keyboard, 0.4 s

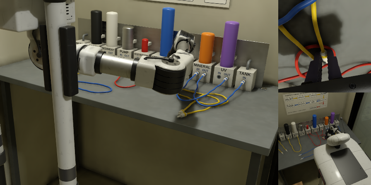R 114 458 1303, -30 91 30, -72 0 -70, 12. Base. Camera 479, 1 36 93, 100 -4 0

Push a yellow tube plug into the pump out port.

> d2 r42 s15 e4 x12
